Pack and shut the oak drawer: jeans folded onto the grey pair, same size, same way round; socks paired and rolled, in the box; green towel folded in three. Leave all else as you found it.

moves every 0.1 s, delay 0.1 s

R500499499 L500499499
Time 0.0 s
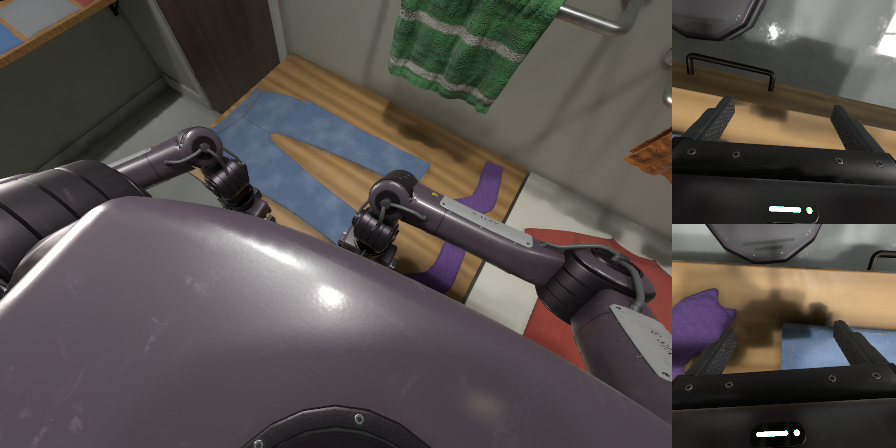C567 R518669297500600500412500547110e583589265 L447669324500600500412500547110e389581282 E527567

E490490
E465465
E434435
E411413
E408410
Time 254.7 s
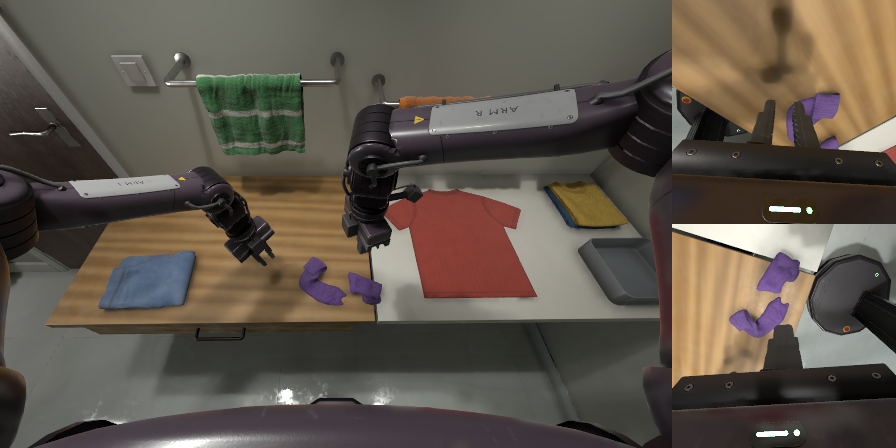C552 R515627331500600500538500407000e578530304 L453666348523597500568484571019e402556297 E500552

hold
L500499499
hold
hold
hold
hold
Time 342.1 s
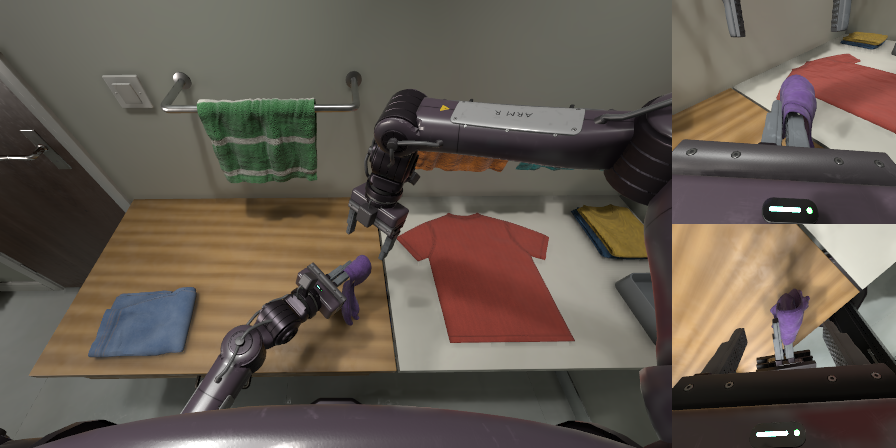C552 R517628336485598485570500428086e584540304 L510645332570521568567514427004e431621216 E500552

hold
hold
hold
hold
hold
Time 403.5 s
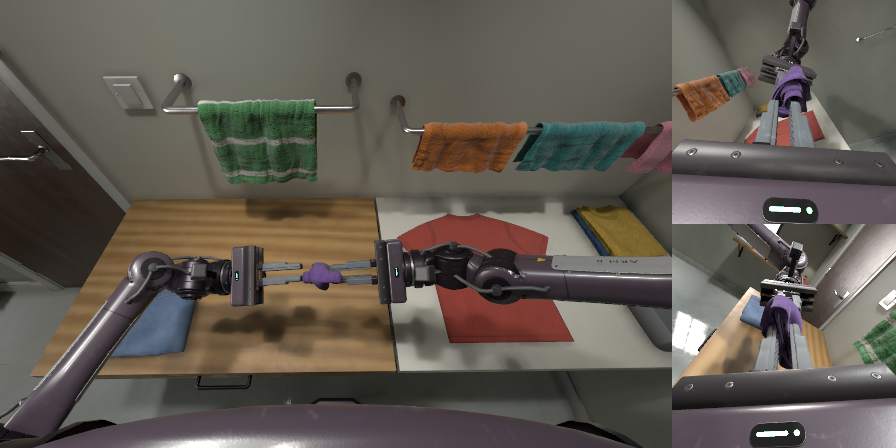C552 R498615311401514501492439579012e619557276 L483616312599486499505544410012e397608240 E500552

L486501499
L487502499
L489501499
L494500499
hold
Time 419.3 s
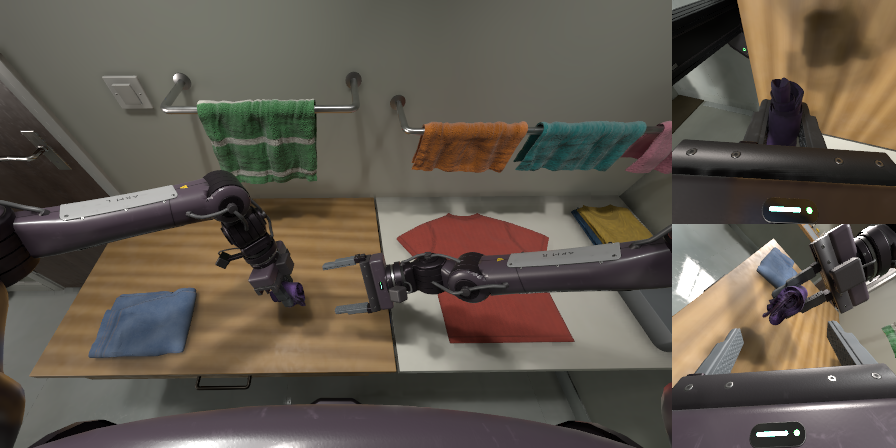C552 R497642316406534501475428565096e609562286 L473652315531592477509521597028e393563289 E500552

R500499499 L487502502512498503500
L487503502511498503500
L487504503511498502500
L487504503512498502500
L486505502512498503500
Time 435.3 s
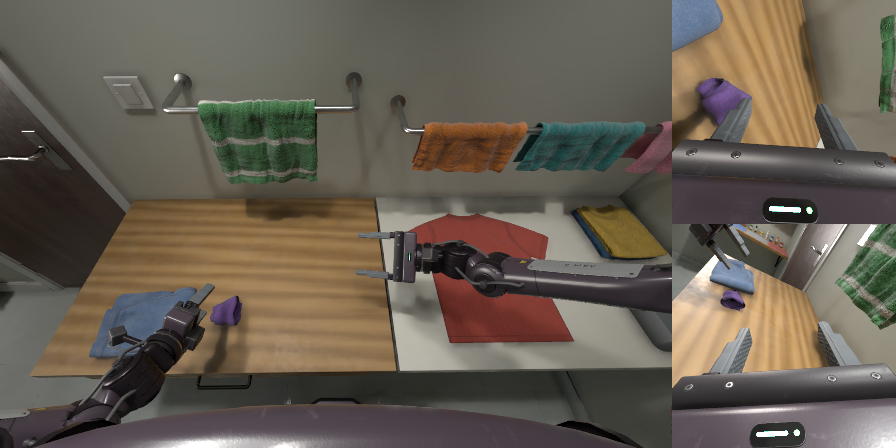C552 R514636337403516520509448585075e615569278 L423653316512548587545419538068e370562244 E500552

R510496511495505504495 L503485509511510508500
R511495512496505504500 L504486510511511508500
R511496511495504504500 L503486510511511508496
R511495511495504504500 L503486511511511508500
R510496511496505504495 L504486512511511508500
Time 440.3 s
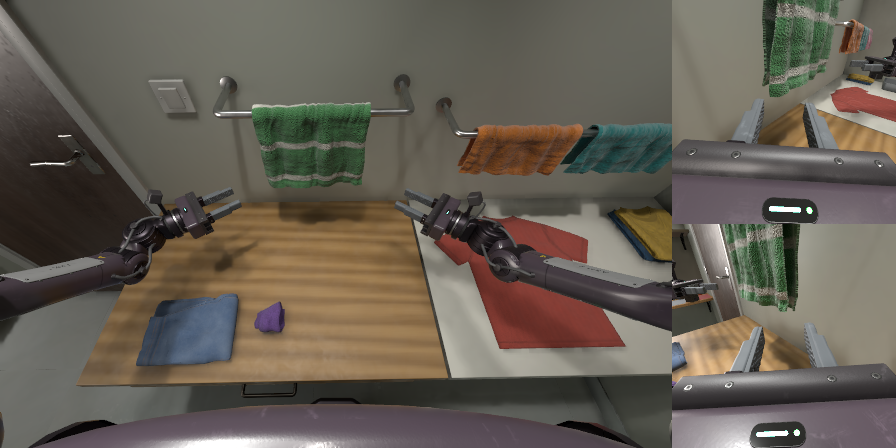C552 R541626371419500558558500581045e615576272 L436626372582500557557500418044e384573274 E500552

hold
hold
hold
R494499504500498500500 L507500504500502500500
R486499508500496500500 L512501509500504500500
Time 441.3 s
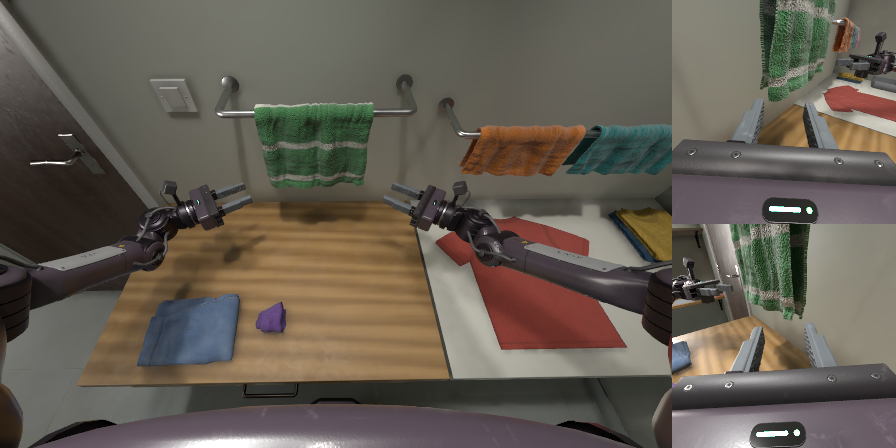C552 R533626377413500550550500587045e608579280 L444627378588500548548500412044e394580282 E500552

R485498510500495500500 L514501510500504500500
R485499510501495500500 L514500510500504500500
R485499510501495500500 L515500510500505501500
R485498509500496500500 L515501509500505501500
R486498508500496500500 L513500508501504500500
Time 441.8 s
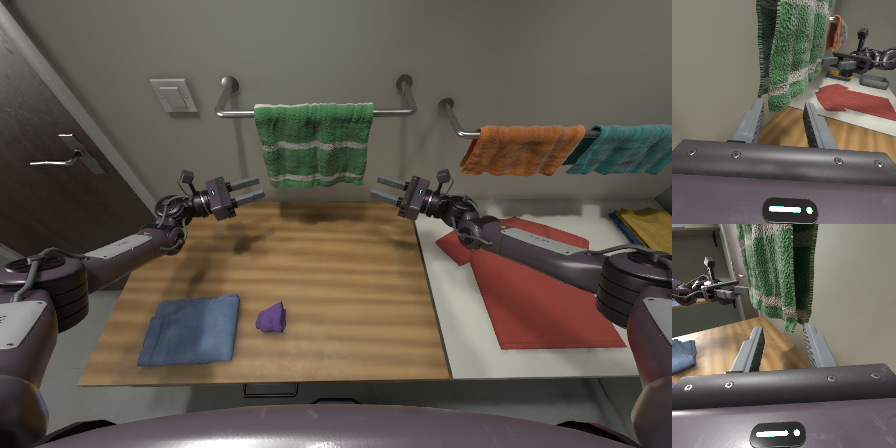C552 R523626384409500541541500591045e598582287 L453629385592501539539500408044e406586288 E500552

R492498504 L508499504501503500500
L503499500500501500500
L501498497
R500499498
hold
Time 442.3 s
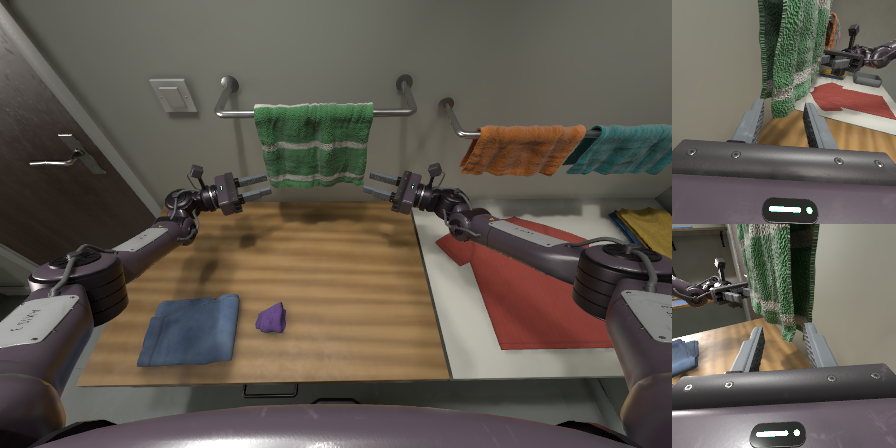C552 R521626385408500539539500592045e596583289 L455629387593500536536500407044e411588290 E500552

hold
hold
hold
L501497497
hold
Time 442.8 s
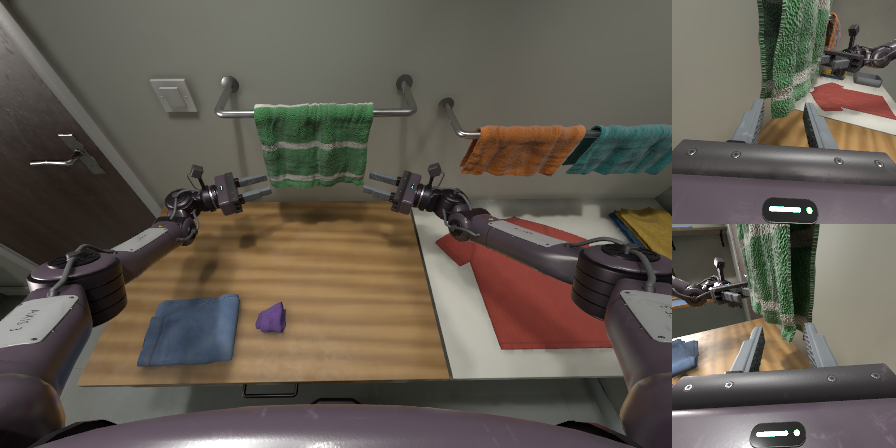C552 R521626385408500539539500592045e595583289 L455629387593500537537500407044e410588290 E500552

hold
hold
R497499499 L503498498
R495499498 L506498497
R494499498 L508498497
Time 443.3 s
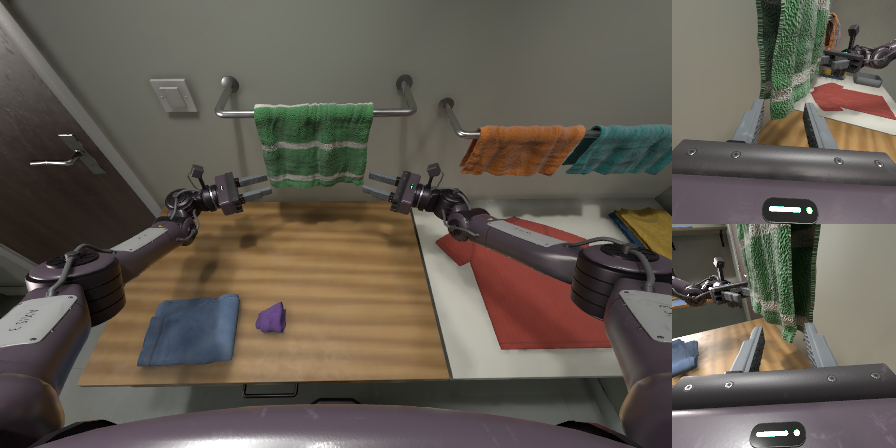C552 R520626385408500539539500592045e595583289 L456629387593500536536500407044e410588290 E500552

R493498498 L508498498
R492498498 L508497498
R493499499 L508497498
R493499499 L508498499
R492499500 L509498499
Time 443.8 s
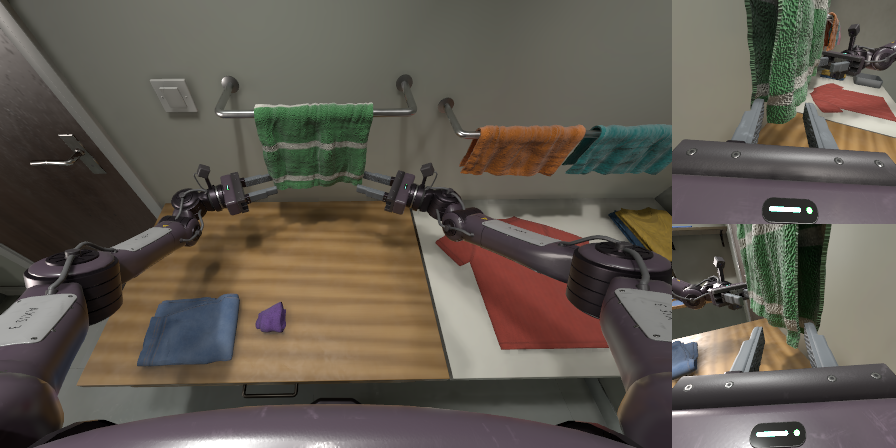C552 R516626385408500539539500592045e594583290 L460629387593500536536500407044e410587290 E500552

R492499501 L509498500
R493499502 L508498501
R492498503 L508499502
R492498503500500500491 L508498502500500500492
R496499502 L506498501
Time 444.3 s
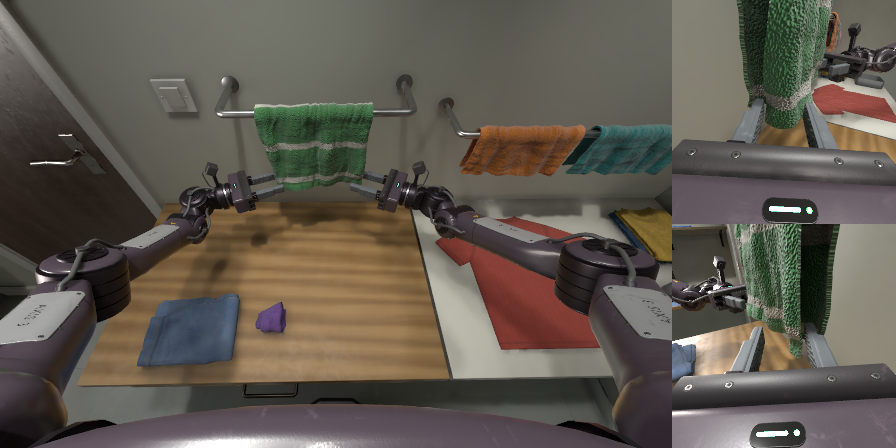C552 R512626387408500539539500592045e590584292 L464629389593500536536500407044e413588292 E500552

R500499501500500500481 L501498500500500500482
R501499500 L500498499
R501499500500500500471 L500498499500500500478
R501499501 L500498499
R501499501500500500490 L500498499500500500492
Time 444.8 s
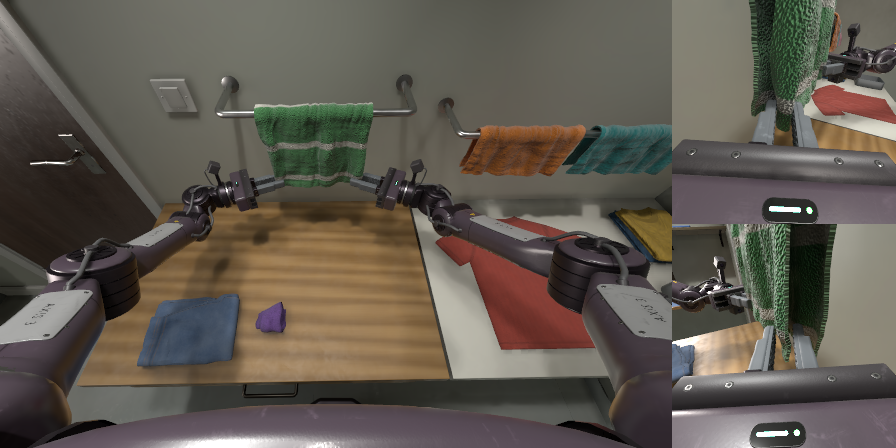C552 R512626389408500538538500592016e589584292 L464629390593500536536500407017e415588292 E500552

R501498500 L500498500
R501498500500500500497 L500498500
L501498498
R500499498500500500505
R500499498500500500495
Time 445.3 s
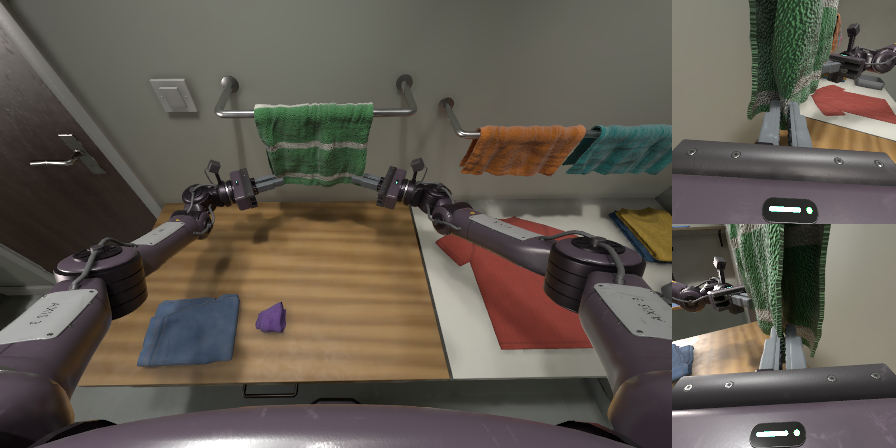C552 R512626389408500538538500592004e588584292 L464629391593500536536499407008e417589293 E500552

hold
hold
hold
hold
hold
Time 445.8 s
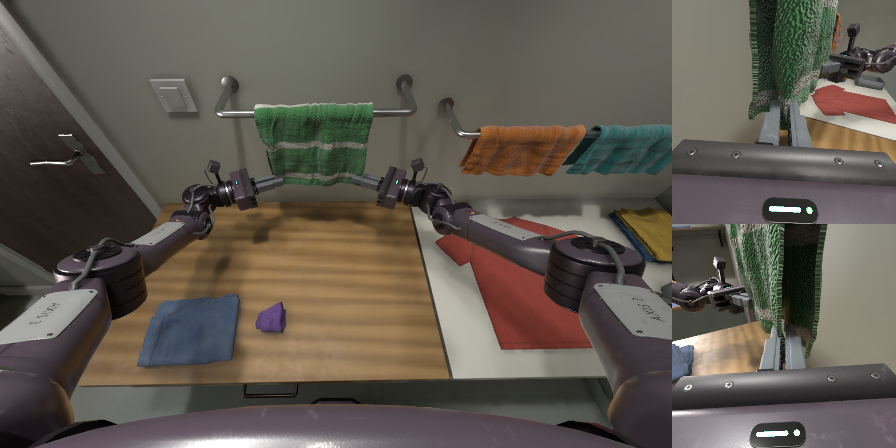C552 R512626390408500538538500592003e588584293 L464629391593500536536500407008e417589293 E500552

hold
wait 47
R500498497
L500497496
hold
hold
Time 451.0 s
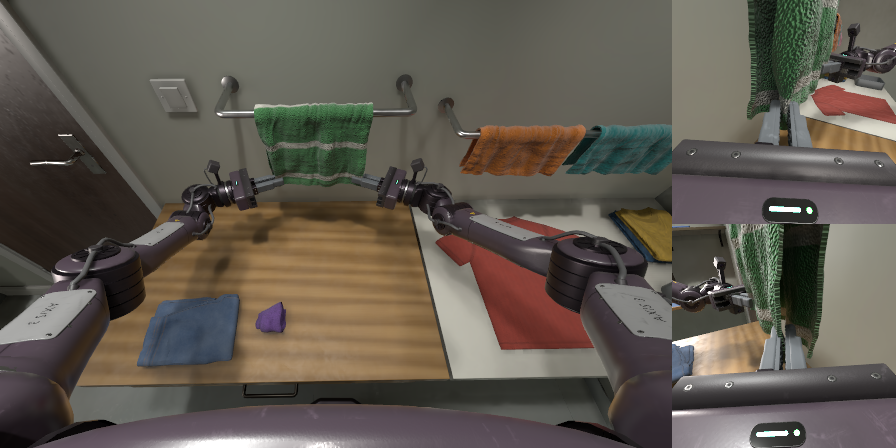C552 R512626389408500538538500592003e588584292 L463629391593500536536500407008e416588293 E500552

L502498497
hold
hold
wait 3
L500498498500500500510
L500498499500500500520
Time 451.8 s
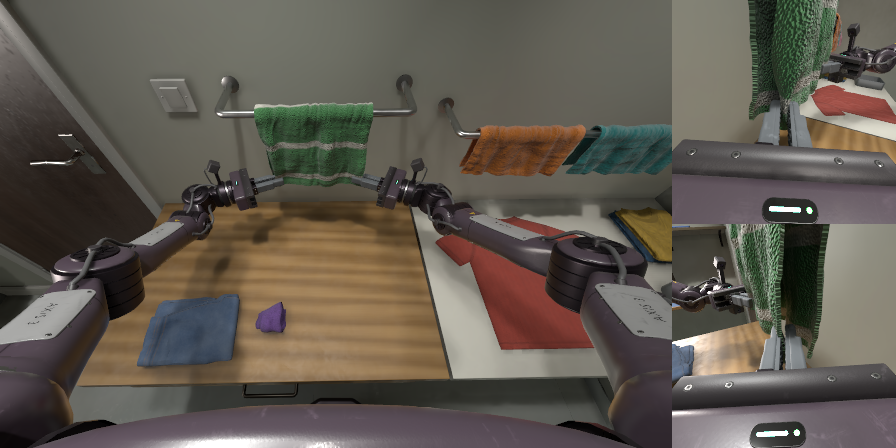C552 R512626389408500538538500592003e588584292 L464629391593500536536500407008e417589293 E500552

L499498499
L497498499501499501530
L496498498
L496497498500500500519
L496497498
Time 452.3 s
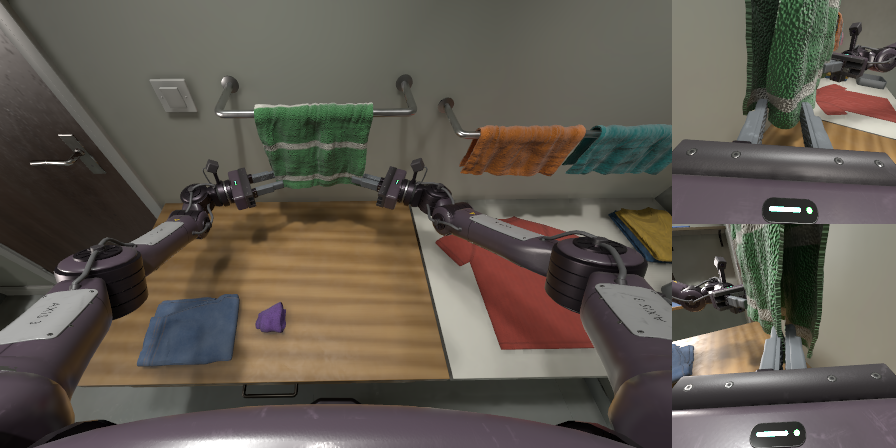C552 R512626389408500538538500592003e588584292 L462629392593500537537500407045e417589293 E500552

L497498498500500500504
L498498498
L500498498
hold
hold
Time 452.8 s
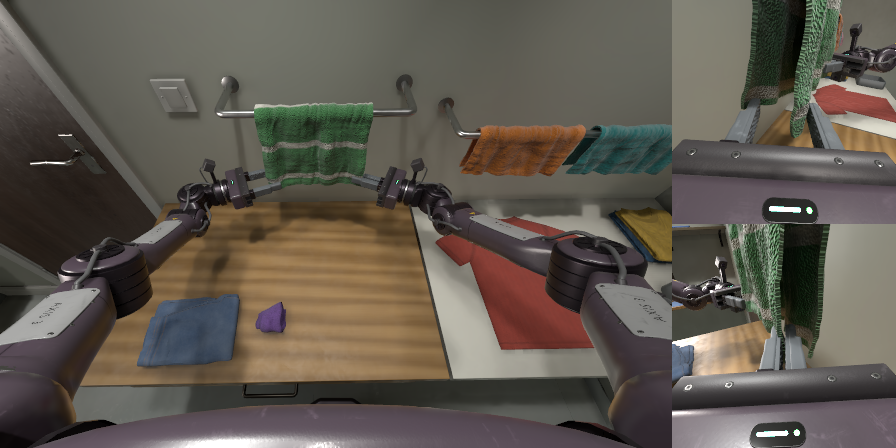C552 R512626389408500538538500592003e588584292 L461629392593500537537500407053e419589293 E500552

hold
hold
hold
L504498496
L508498495500500500494
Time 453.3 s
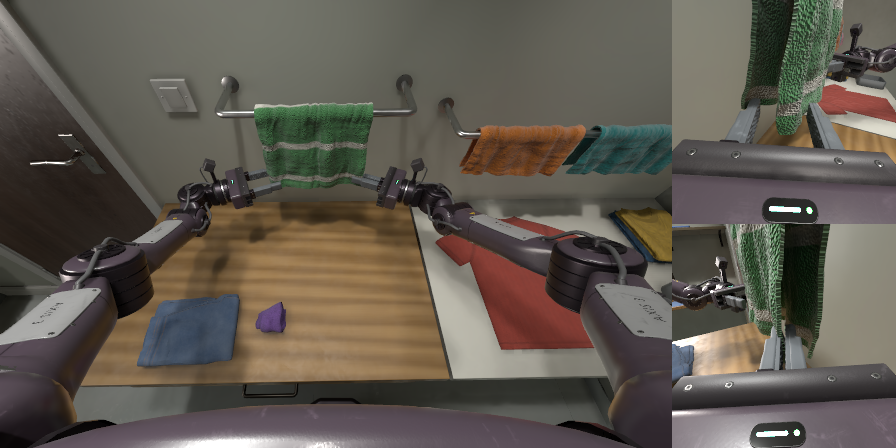C552 R512626389408500538538500592003e588584292 L461629392593500537537500407053e418589293 E500552

L510497496
L509497497500500500482
L506498496
L503498495500500500478
L500498495
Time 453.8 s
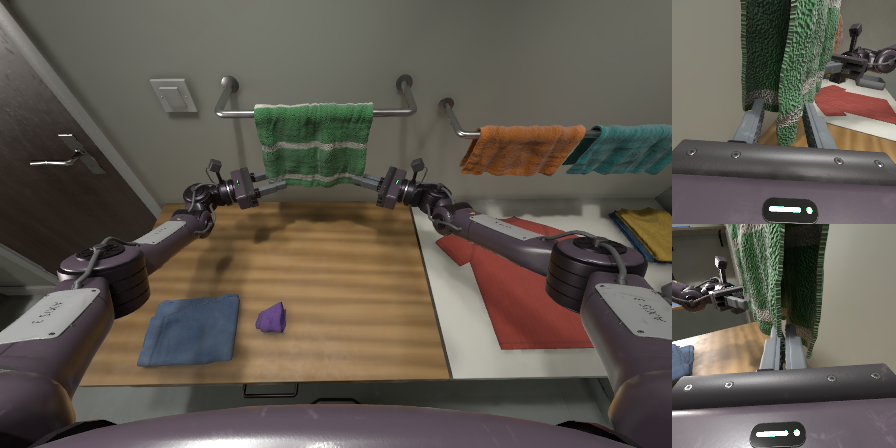C552 R512626389408500538538500592003e588584292 L465629391593500536536500407029e417589293 E500552

L499498494500500500491
L498498493
L497498493500500500497
L496498494
L496498494501500501494
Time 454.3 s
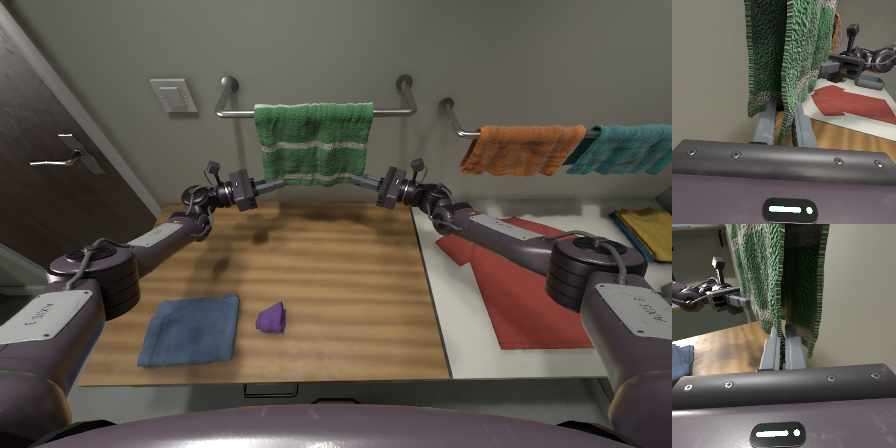C552 R512626389408500538538500592003e588584292 L463629389593500537537499407016e414588292 E500552

L496498494
L496497494500500500497
L496498494
L497498495500500500504
hold
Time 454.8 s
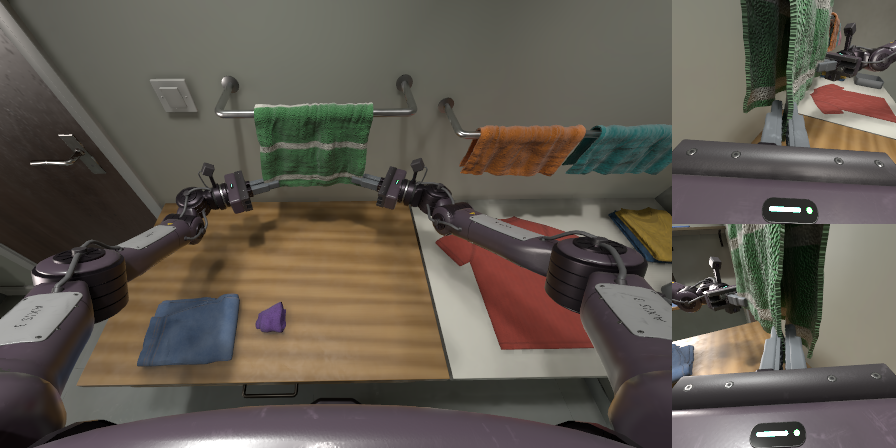C552 R512626389408500538538500592003e588584292 L461629388593500537537500407005e411587291 E500552

hold
L501498498500500500495
hold
hold
hold
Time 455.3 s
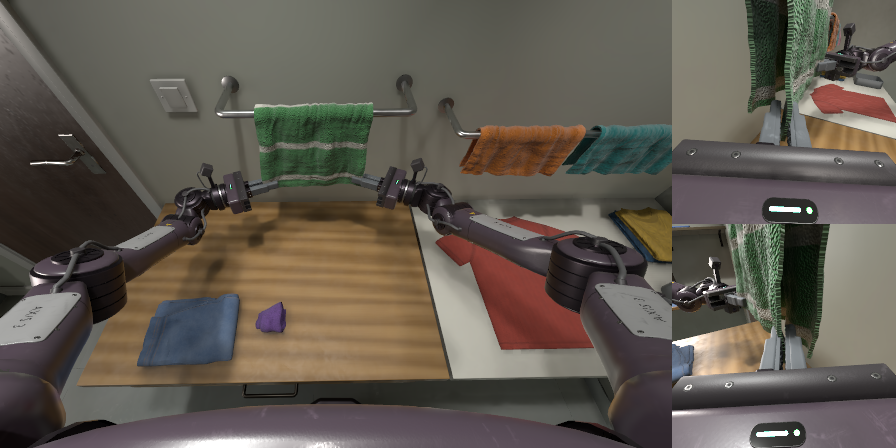C552 R512626389408500538538500592003e588584292 L460629388593500537537500407007e411587291 E500552

hold
hold
hold
hold
hold
R500498493496499502500 L501497491496501498500
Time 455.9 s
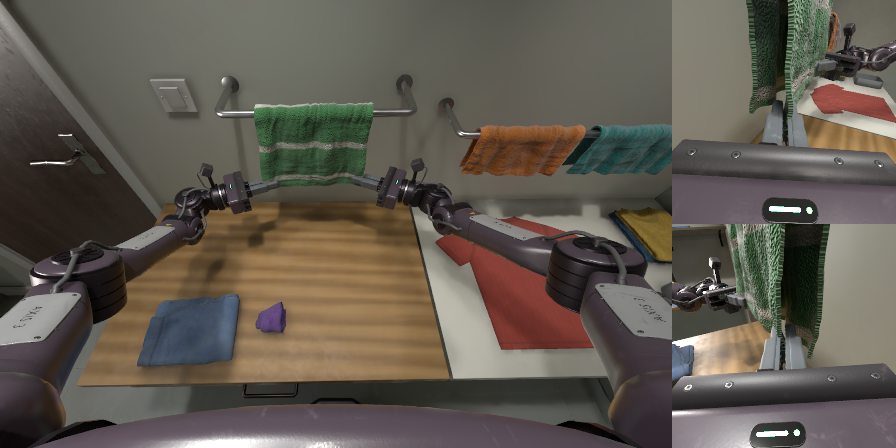C552 R512626389408500538538500592003e588584292 L460629388593500537537500407003e411587291 E500552

R500497487491498503500 L501497486491502497500
R501497484489498504500 L501496484489502496500
R501496484489498505500 L502494483488502496500
R501496484488498505500 L502494483488502496500
R500495484488498504500 L501493484488502496500
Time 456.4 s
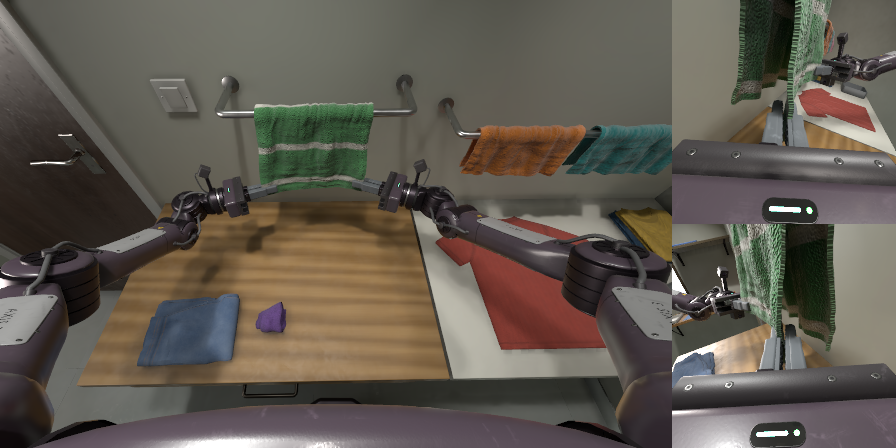C552 R512625383407500536535519592003e595583289 L461627381594500534533481408003e401582288 E500552

R500494483488498504500 L501493484488502495500
R500493483487498505500 L501492484487502495500
R500494482487498505500 L501492483487502496500
R500492482487498505500 L500490482487502496500
R501490481487498504500 L500488481487502496500
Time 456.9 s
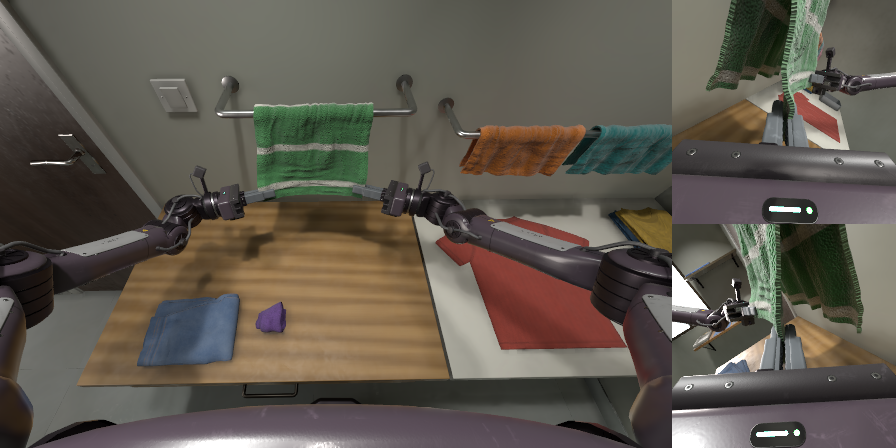C552 R512622374405500533529543585003e602581284 L461624373595500531528457414003e393576283 E500552

R501488480486498504500 L501486480486502496500
R500484478485498505500 L501482479485502495500
R500481476485498505500 L500479478484502495500
R501477476484498505500 L500475477484502495500e485480488
R501474476484498505500 L500472477484502496500
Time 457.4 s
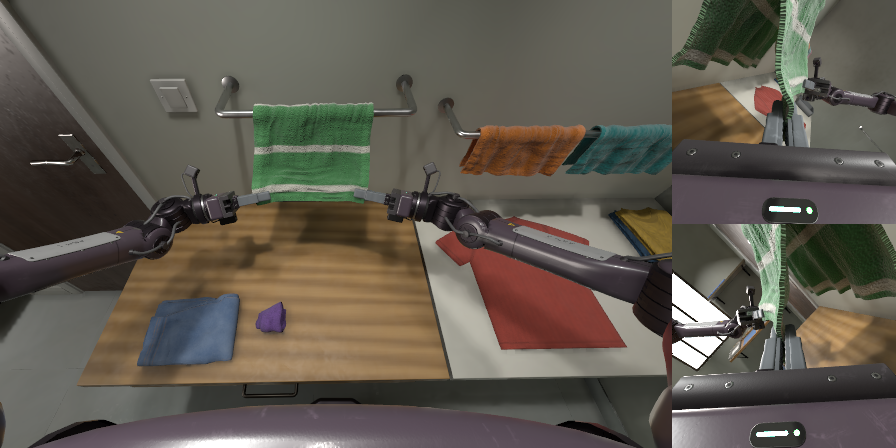C552 R512614363404500529522567571003e612576277 L461615362596500528521432429003e383566276 E500552

R500471476484498505500 L501470478485502496500
R500470476484498505500 L501469478485502496500
R501469479485498504500 L500467480485502496500
R501469481486498504500 L500466482485502496500
R500469484487498504500 L500467484486502496500
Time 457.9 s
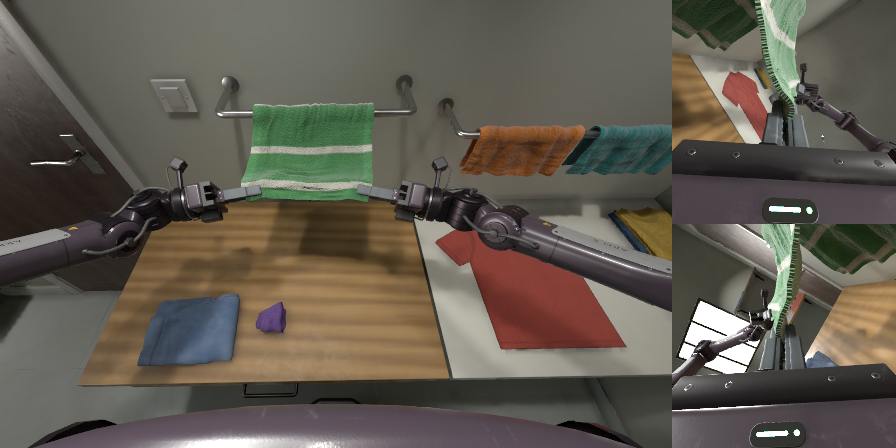C552 R512598352404500526513587548003e620569269 L461598352597500525513414451003e374556264 E500552

R500469487488499503500e508486493 L500468487488502497500
R500469490488499503500 L500468490489501497500
R500469491489499503500 L500468492489501497500
R501468492489499503500 L501467492489501497500
R501466492489499503500 L501466492489501497500
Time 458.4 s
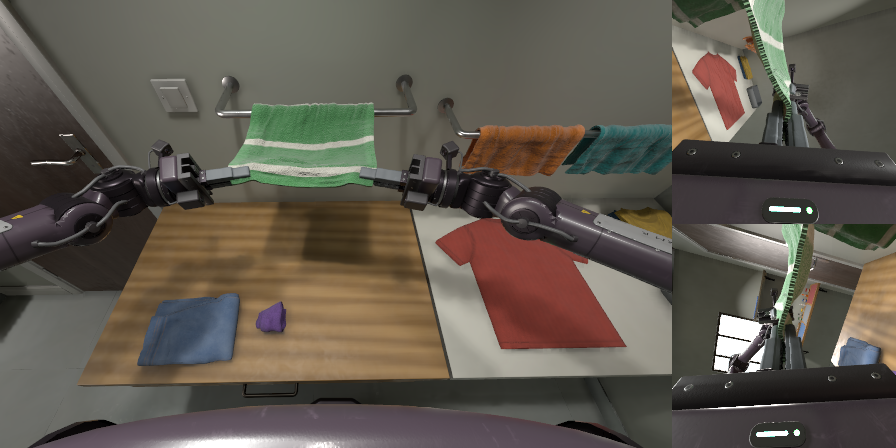C552 R512581346403500524507596528003e624563265 L461581346597500523506404472003e371552255 E500552

R501465492489499503500 L500465493489501498500
R500464493490499503500 L500464493489501498500
R500464494491499502500 L500464493490501498500
R501464494491499502500 L500464494492501498500
R501463495492499502500 L501464495493501498500
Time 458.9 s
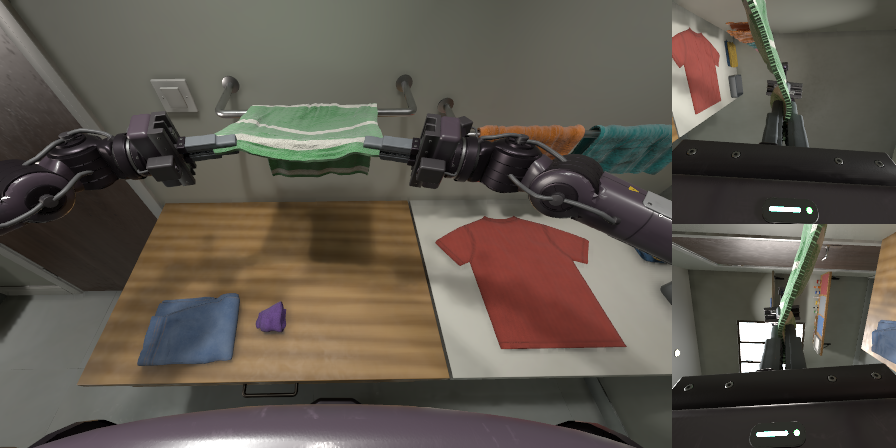C552 R512562343403500523502600509003e626558262 L461562343598500521502400491003e370549249 E500552

R500464496494499502500 L501464496494501498500
R500465496496499501500 L500465496495501499500
R501465496497500501500 L500465496
R501466497 L501466497
R501467497e499491504 L501467497
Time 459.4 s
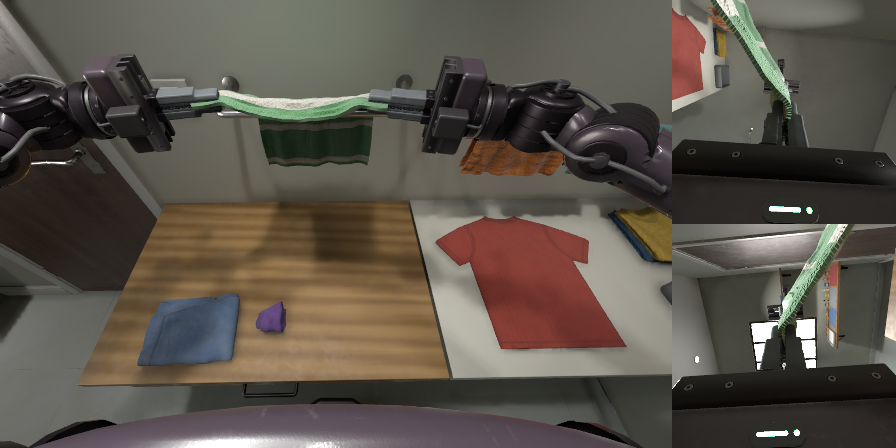C552 R512541341402500522500600500003e626555263 L461541341598500519500400500003e370548248 E500552

R501467497 L501467497
R501468498 L500468497
R500468498 L500468498
R500468497 L500468498e502491505
R500468497 L501468497
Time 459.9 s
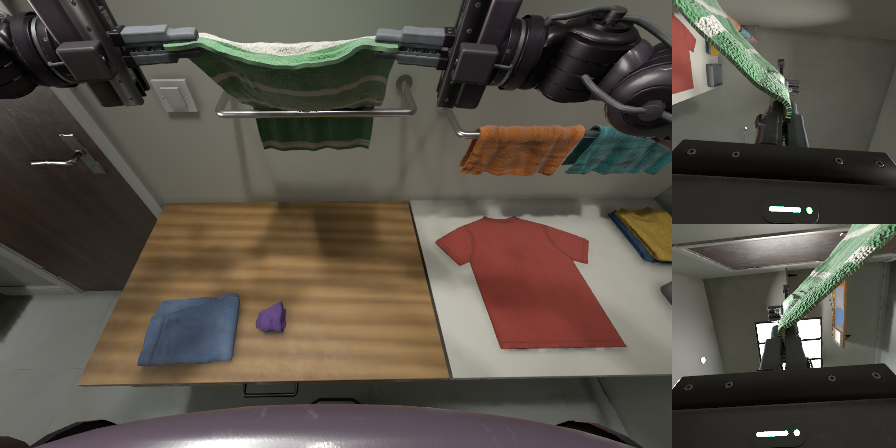C552 R512524341402500522500600500003e625550266 L461524341598500519500400500003e370545250 E500552

R501468497 L501467497
R501469497 L501469498499499500500
R501469498 L501469498
R500469498 L500469498
R501469498 L500470497
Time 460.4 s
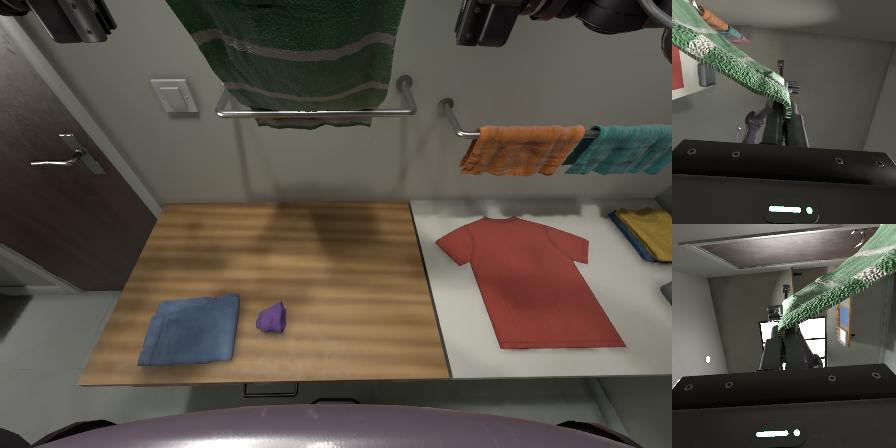C552 R512509340402500522500600500003e622546271 L461508341598501520501400500003e371541254 E500552

R500470498 L501470498
R500472498 L501472498500500499500
R501483498 L501482498
R501494498
hold
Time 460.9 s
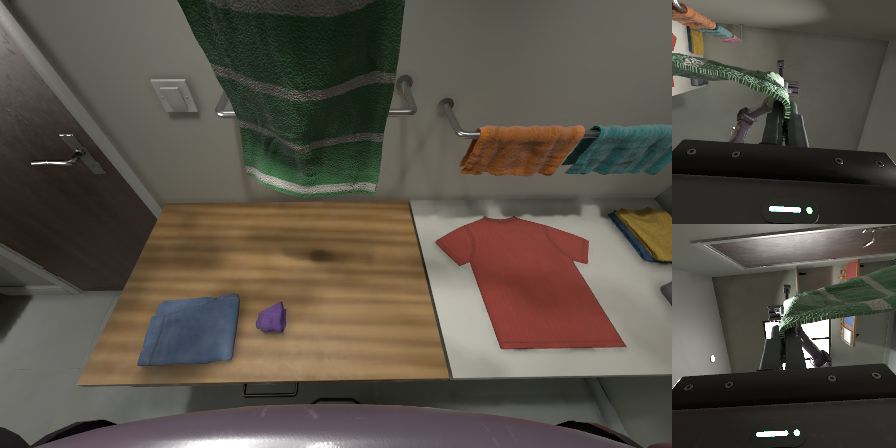C552 R512496340402500522500600500003e620542274 L461496340598500520500400500003e373538257 E500552

hold
hold
hold
R501500499 L500500499
R501501499 L500501500
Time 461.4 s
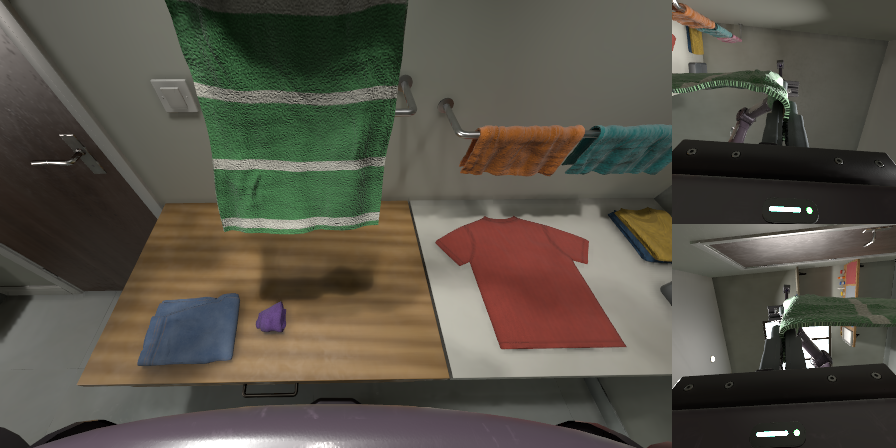C552 R512496340402500522500600500003e620542274 L461496340598500520500400500003e373538257 E500552

hold
hold
hold
R501499498
hold
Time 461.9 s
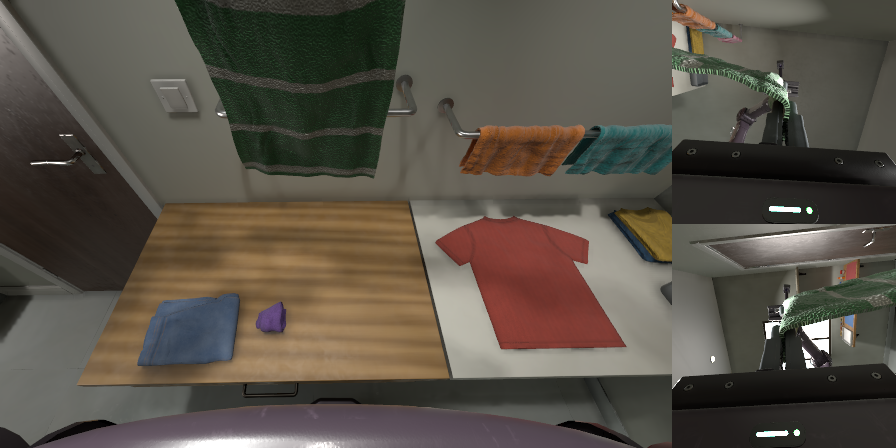C552 R512496340402500522500600500003e620542274 L461496341598500520500400500003e373538257 E500552

hold
hold
hold
hold
hold
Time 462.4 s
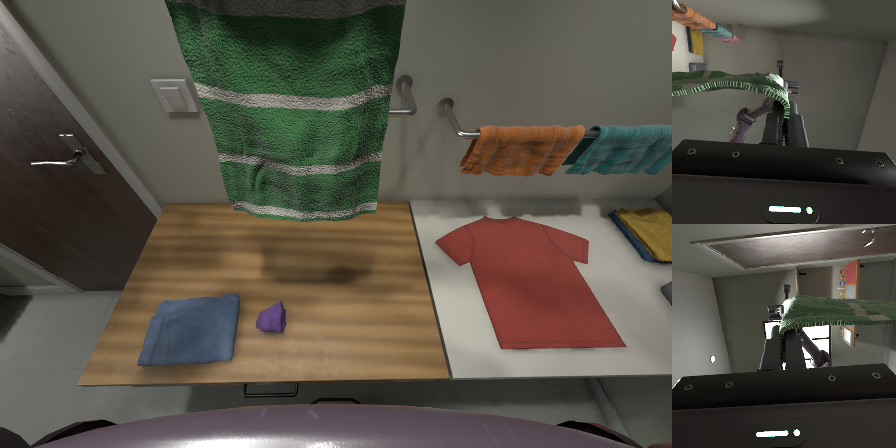C552 R512496340402500522500600500003e620542274 L461496341598500520500400500003e373538257 E500552

hold
hold
hold
hold
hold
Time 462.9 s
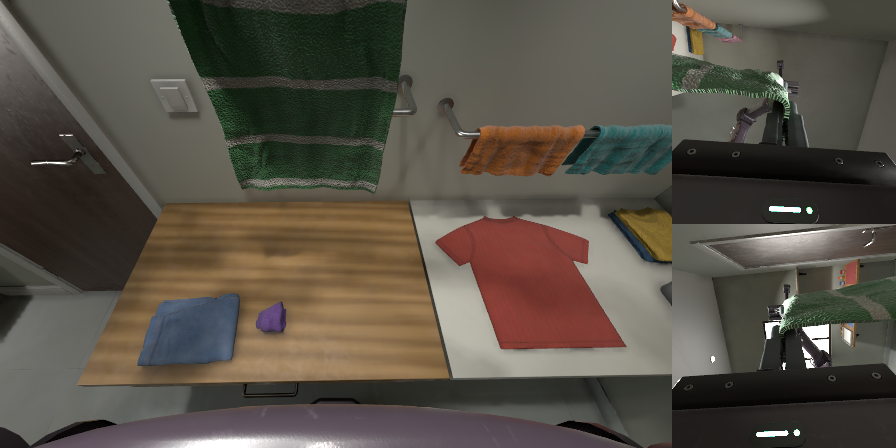C552 R512496340402500522500600500003e620542274 L461496341598500520500400500003e373538257 E500552

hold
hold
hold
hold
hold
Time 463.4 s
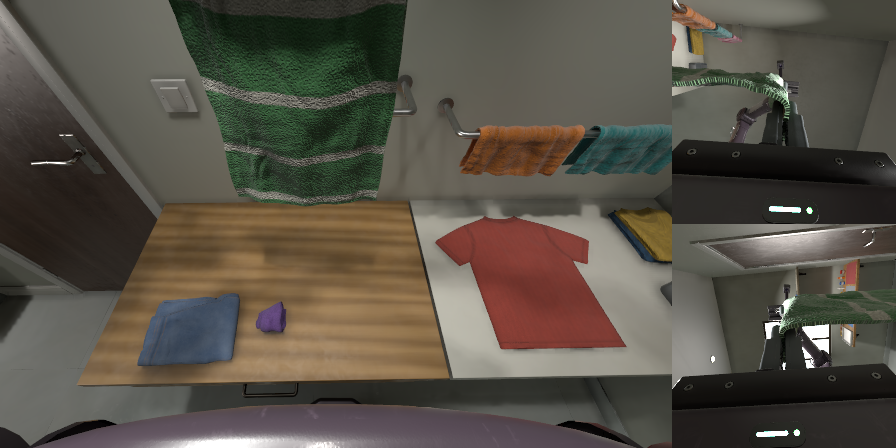C552 R512496340402500522500600500003e620542274 L461496341598500520500400500003e373538257 E500552

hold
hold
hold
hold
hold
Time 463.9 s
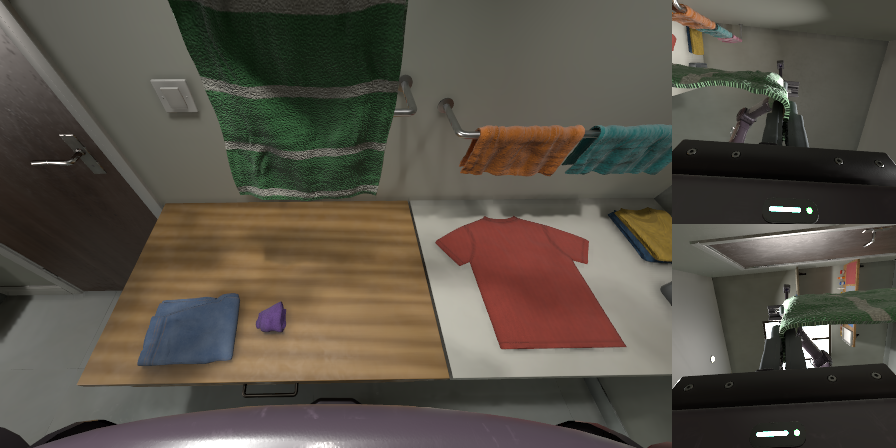C552 R512496340402500522500600500003e620542274 L461496341598500520500400500003e373538257 E500552

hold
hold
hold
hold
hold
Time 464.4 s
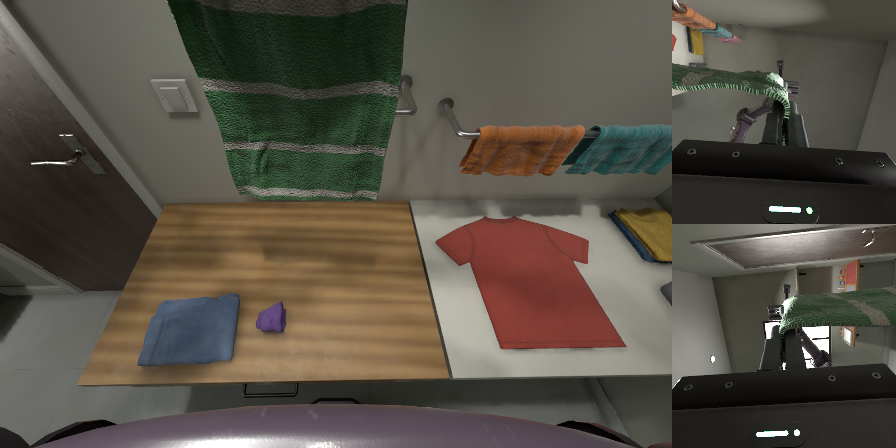C552 R512496340402500522500600500003e620542274 L461496341598500520500400500003e373538257 E500552

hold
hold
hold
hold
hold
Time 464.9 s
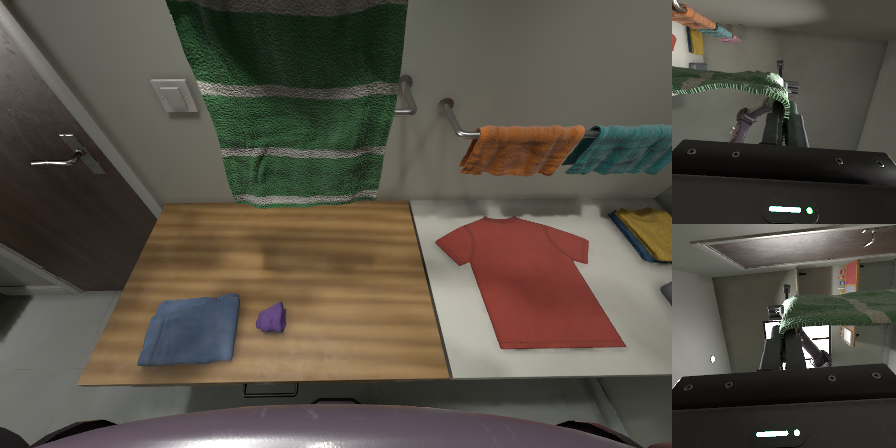C552 R512496340402500522500600500003e620542274 L461496341598500520500400500003e373538257 E500552

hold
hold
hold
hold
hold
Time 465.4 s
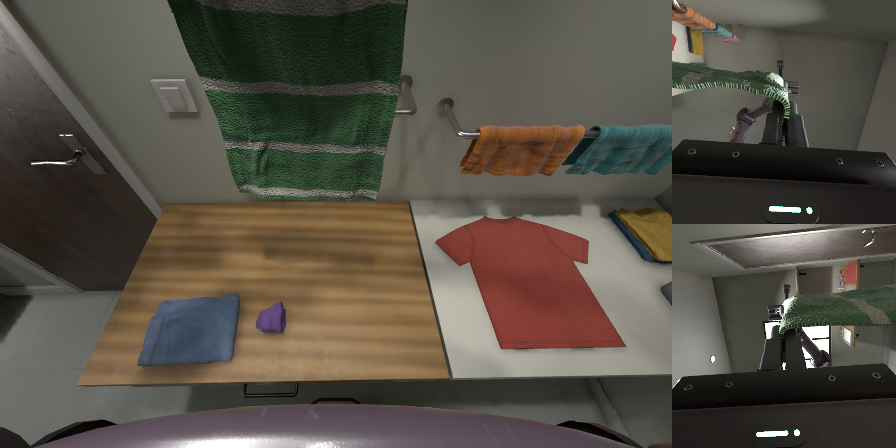C552 R512496340402500522500600500003e620542274 L461496341598500520500400500003e373538257 E500552

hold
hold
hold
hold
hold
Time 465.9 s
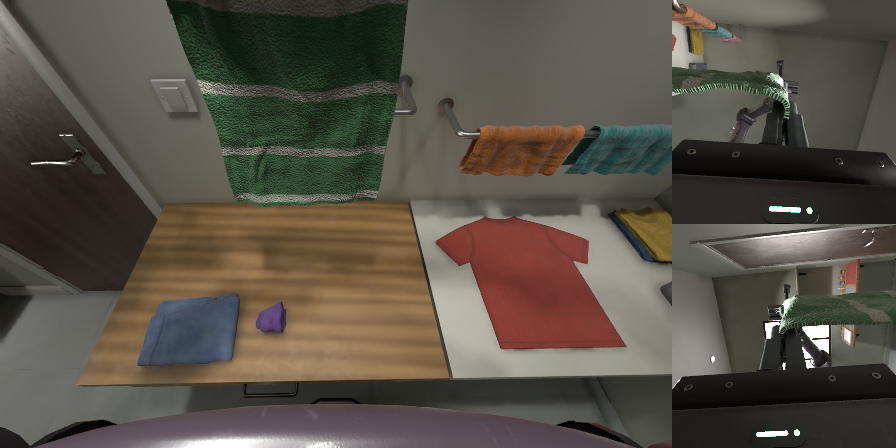C552 R512496340402500522500600500003e620542274 L461496341598500520500400500003e373538257 E500552

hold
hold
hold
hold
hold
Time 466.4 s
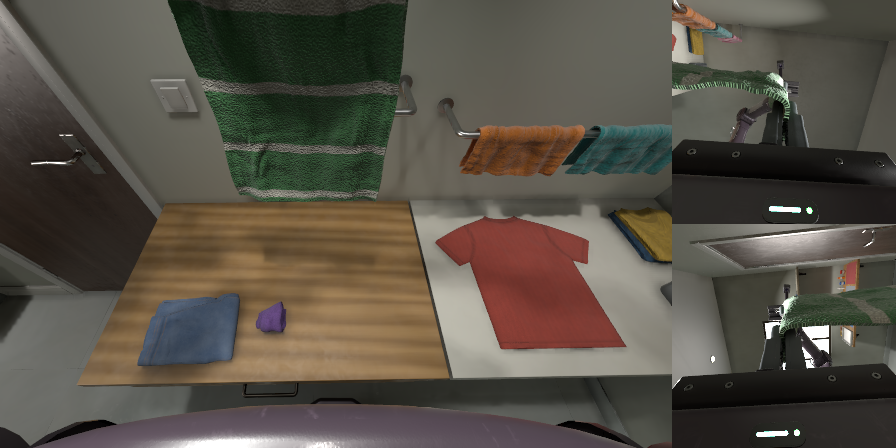C552 R512496340402500522500600500003e620542274 L461496341598500520500400500003e373538257 E500552

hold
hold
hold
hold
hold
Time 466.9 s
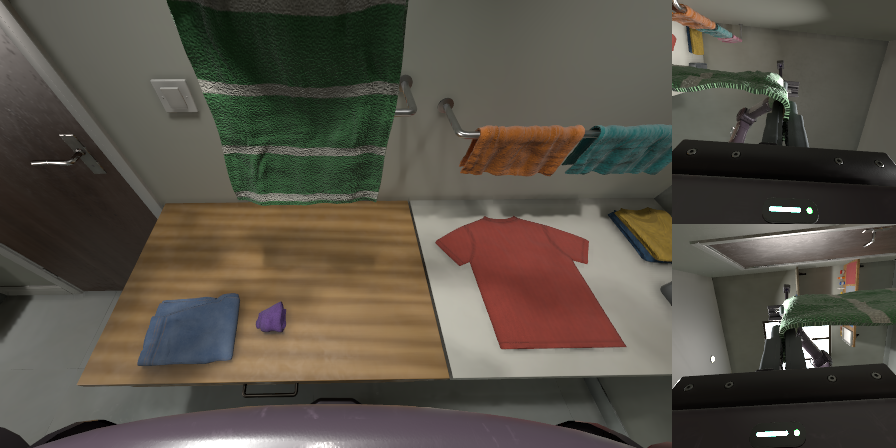C552 R512496340402500522500600500003e620542274 L461496341598500520500400500003e373538257 E500552

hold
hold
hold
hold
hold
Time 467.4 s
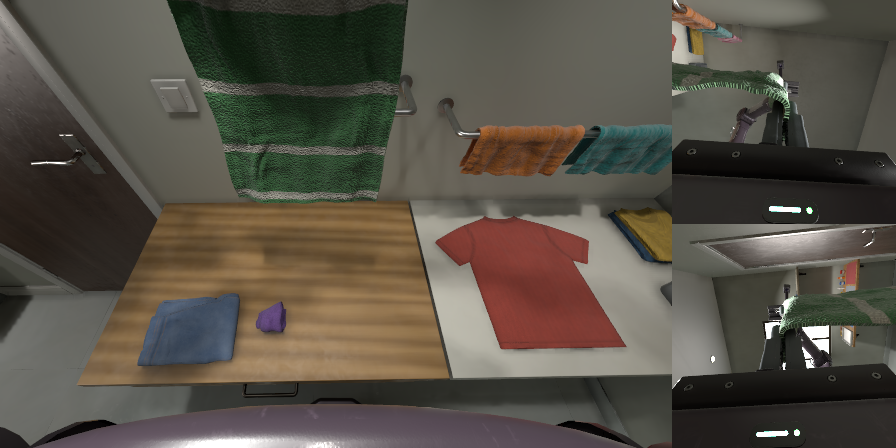C552 R512496340402500522500600500003e620542274 L461496341598500520500400500003e373538257 E500552

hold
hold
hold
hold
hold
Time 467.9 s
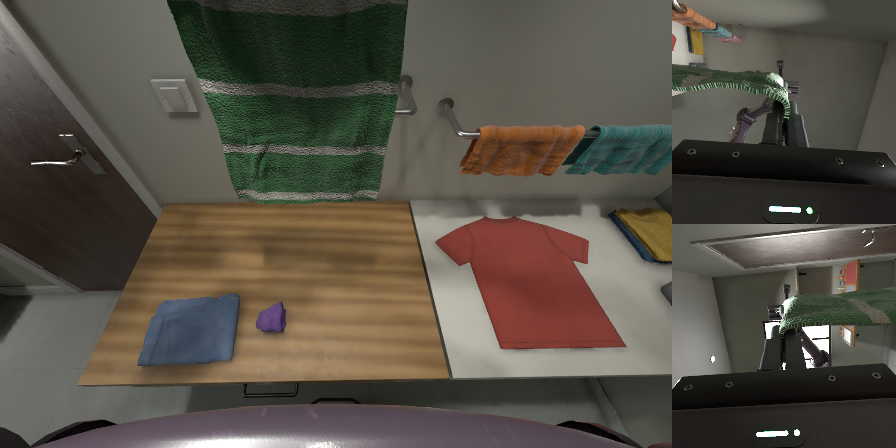C552 R512496340402500522500600500003e620542274 L461496341598500520500400500003e373538257 E500552

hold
R502503498e501498497 L501503497
R502506497 L502507496
R503508494 L503509495
R504510494 L504510495
